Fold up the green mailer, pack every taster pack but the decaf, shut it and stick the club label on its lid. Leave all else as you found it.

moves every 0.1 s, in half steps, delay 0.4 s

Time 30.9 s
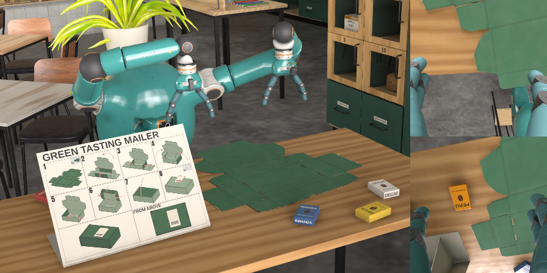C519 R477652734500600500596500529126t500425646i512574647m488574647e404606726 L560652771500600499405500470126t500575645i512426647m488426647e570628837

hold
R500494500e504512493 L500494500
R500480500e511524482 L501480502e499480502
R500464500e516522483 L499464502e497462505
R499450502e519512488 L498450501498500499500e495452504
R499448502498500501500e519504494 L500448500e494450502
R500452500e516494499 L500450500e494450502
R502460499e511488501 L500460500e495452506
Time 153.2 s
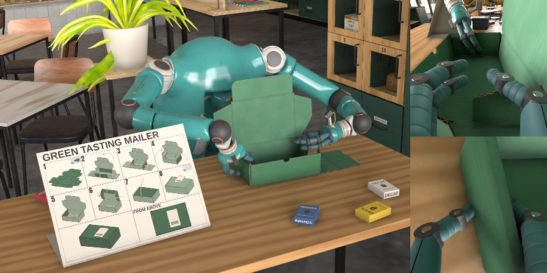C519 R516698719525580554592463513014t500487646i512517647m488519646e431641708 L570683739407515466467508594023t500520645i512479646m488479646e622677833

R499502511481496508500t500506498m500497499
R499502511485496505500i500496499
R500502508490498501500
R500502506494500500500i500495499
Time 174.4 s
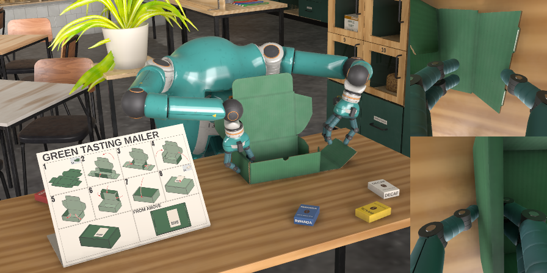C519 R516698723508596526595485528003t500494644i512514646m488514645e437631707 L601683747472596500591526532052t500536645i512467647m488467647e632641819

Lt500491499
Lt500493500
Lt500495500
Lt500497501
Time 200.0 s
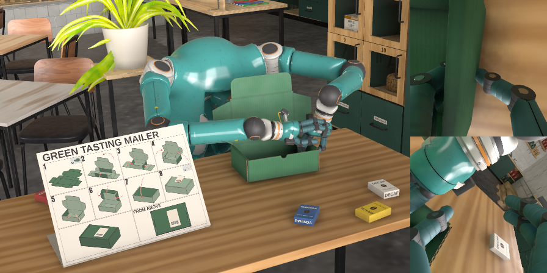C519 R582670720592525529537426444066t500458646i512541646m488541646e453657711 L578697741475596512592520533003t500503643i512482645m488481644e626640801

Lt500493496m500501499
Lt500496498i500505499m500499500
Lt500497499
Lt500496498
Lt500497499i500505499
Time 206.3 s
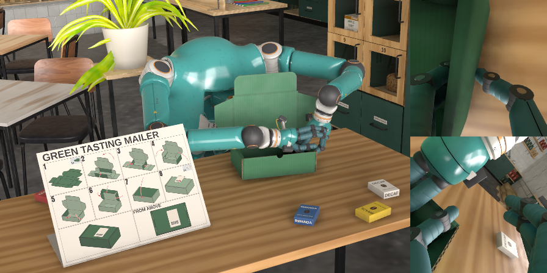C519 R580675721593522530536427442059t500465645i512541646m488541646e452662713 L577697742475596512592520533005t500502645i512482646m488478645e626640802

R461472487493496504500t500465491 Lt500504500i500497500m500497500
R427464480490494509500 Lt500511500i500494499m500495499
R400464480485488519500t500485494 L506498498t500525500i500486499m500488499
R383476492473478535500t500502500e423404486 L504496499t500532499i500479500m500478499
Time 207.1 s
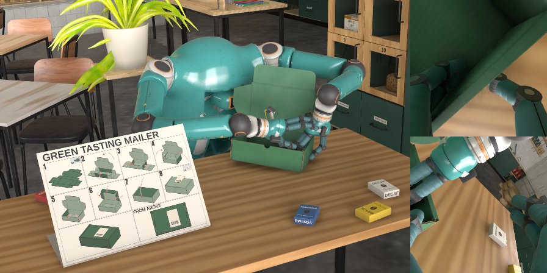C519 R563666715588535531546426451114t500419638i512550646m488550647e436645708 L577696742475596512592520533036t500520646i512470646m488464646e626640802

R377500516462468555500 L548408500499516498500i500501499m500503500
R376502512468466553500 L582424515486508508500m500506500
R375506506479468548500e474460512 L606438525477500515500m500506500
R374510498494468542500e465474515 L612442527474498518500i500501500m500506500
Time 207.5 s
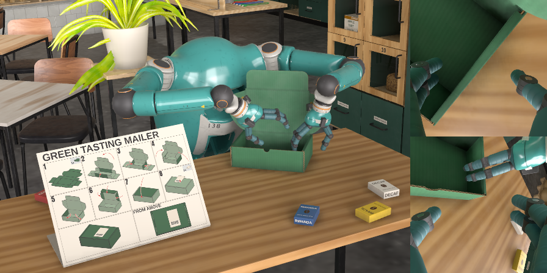C519 R537665719560573532580442484088t500446645i512550646m488550647e427625709 L579682740481596519596514524099t500555645i512442647m488435646e623631795

R374516492505470536500e459490517 L604446525476498518500
R375518486510472533500e459498517 L590454521477496515500
R375522486512472532500e462498518 L565470516484498511500
R379524488511474528500 L532484509493500504500e504490520
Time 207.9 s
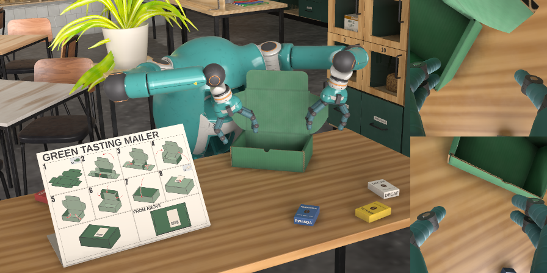C519 R510666720523594525595473514085t500448645i512550646m488550647e421617712 L597666743476597508596522518097t500557645i512444646m488441646e630625812

R390534489509480522500 L509496502
R409544490505488515500
R438544494
R472524498
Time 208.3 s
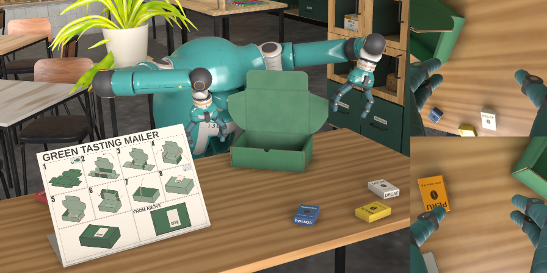C519 R483670718496594534594493532085t500448645i512550646m488550647e411616716 L614657747466594495593534515095t500557645i512444646m488444646e633622822

hold
hold
hold
R502528499500498500500t500503500i500495500m500495500
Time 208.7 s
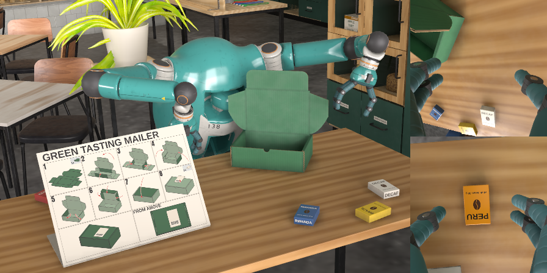C519 R466678717485592536592500539085t500448645i512550646m488550647e404617720 L614657747466594495593534515095t500557645i512444646m488444646e633622822

R502556501500496500500
R502566501i500495500m500495500
R502566499t500503500i500495500m500495500
R502560499t500503500i500495500m500495500
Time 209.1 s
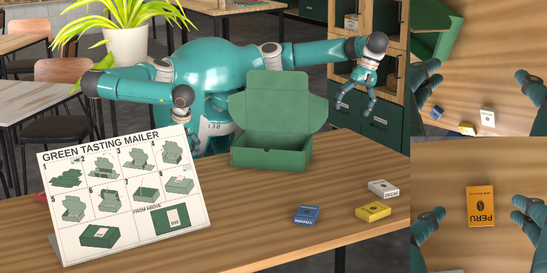C519 R466679717485592536592500539085t500448645i512550646m488550647e404618720 L614657747467594495593534515095t500557645i512444646m488444646e633622822

R500552500t500504500i500495500m500495500
R498532501t500504500i500495500m500495500
Rt500504500i500495500m500495500
R500500500t500505500i500495500m500495500
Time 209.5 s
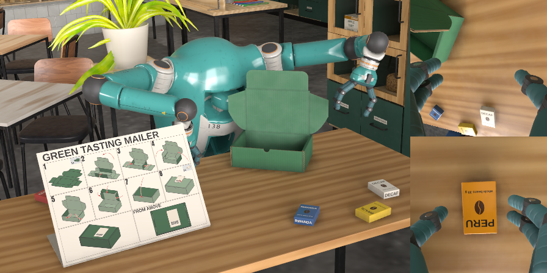C519 R466693717484592536591500541076t500451645i512544646m488544647e406624718 L614657747467594495593534515095t500557645i512444646m488444646e633622822

Rt500505500i500495500m500495500
Rt500505500i500495500m500495500
Rt500505500i500495500m500495500
Rt500505500i500495500m500495500
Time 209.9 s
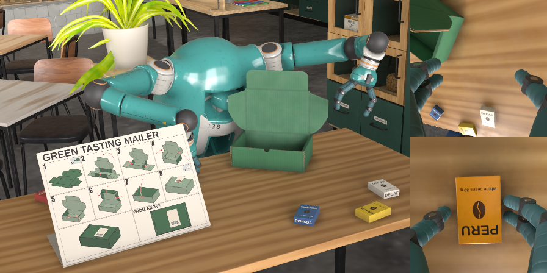C519 R466698717484592536591500541066t500456645i512538646m488539646e406626718 L614657747467594495593534515095t500557645i512444646m488444646e633622822

Rt500505500i500495500m500495500
Rt500500501i500500501m500495500
Rt500499500i500501500m500499500
Rt500506499i500495499m500496499
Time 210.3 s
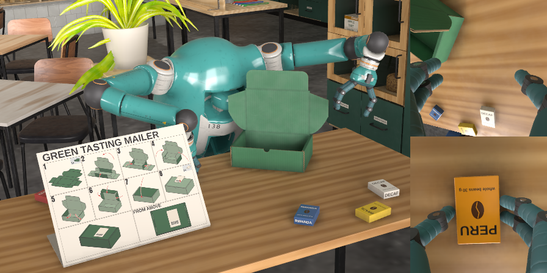C519 R466698717484592535591500541055t500462645i512533646m488534647e406626718 L614657747467594495593534515095t500557645i512444646m488444646e633622822

Rt500513498i500490498m500493499
Rt500518496i500487497m500489497
Rt500516497m500489498
Rt500516496i500487497m500487497
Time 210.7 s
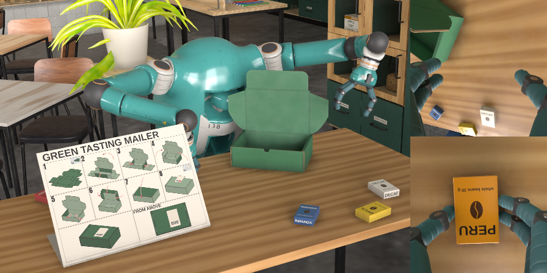C519 R466698717484592535591500541052t500463645i512532647m488532646e406626718 L614657747467594495593534515095t500557645i512444646m488444646e633622822

Rt500516497
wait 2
R500464500 L470512482504512499500t500493500i500509500m500509500
R500428500 L439522464508526498500t500490500i500513500m500512500
R499406498e493460511 L419528453510534497500t500490500i500513500m500512500
R500402500e497458509 L416528450510534497500t500493500i500513500m500512500
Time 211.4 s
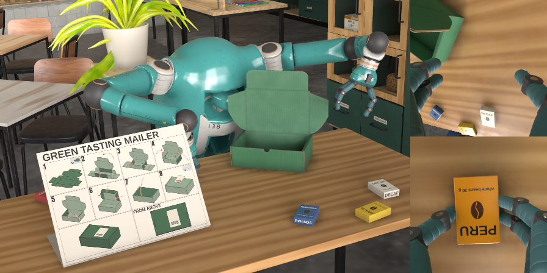C519 R466698717484592535591500541049t500465645i512531646m488531646e406626718 L614657747467594495593534515095t500557645i512444646m488444646e633622822

R500406500 L414528449510536497500t500495500i500512500m500512500
R499426502 L417534452510534497500t500495500i500512500m500512500e453512408
R500454500 L419536460508530498500t500493500i500512500m500512500e454500422
L427544474508526498500t500490500i500505500m500505500e459508439
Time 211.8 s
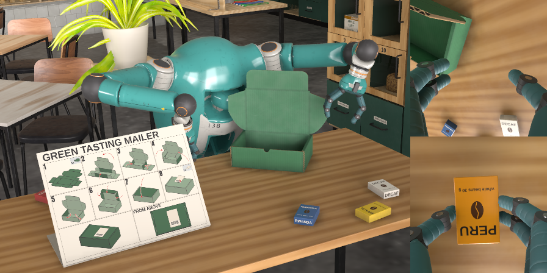C519 R466680717485592535591500541049t500465645i512531646m488531646e405618720 L598662738469595508595532496072t500547645i512458646m488457646e628625806

L444550496504516499500t500488500i500505500m500505500e481520472
L464554513t500488500m500504500e502526501
L485532513t500498500i500504500
L495508506t500498500i500501500
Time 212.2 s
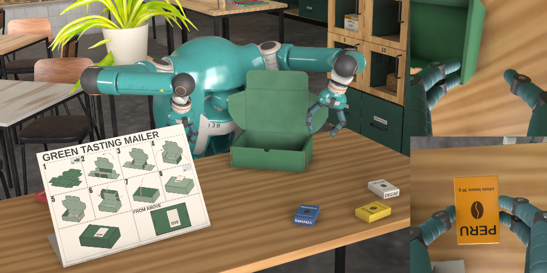C519 R466669717484592535591500540049t500465645i512531646m488531646e405615720 L581670730474594521592531477051t500539646i512471646m488470647e618627789

Lt500496499i500503500m500503500
Lt500489498i500506499m500506499
L500504500t500495500i500504500m500504500
L495522504t500496500i500504500m500505500
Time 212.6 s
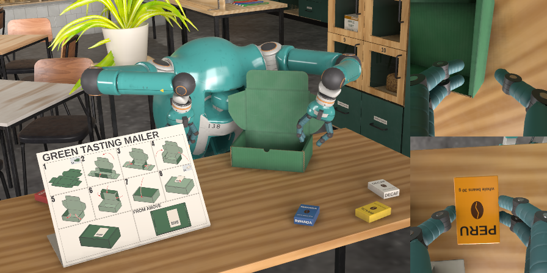C519 R466669717484592535591500541049t500465645i512531646m488531646e405615720 L577677732475594522592531475040t500531646i512474646m488474647e618630789

L488540508500502500500t500497501i500503501m500504501
L484550509i500504500m500504500
L484546509t500496500i500504500m500505500
L489528505t500495500i500505500m500505500
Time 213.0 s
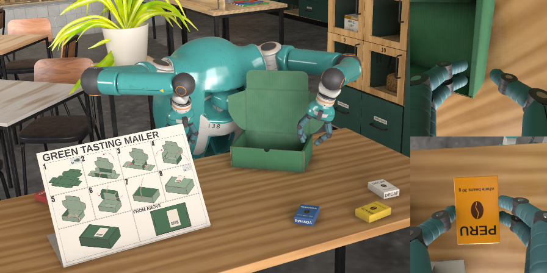C519 R466670717484592535591500541049t500465645i512531646m488531646e405615720 L576679732475594522592531475028t500524645i512478646m488478646e619631789

L496510501i500505500m500505500
Lt500496500i500505500m500505500
Lt500496500i500505500m500505500
Lt500496500i500505500m500505500
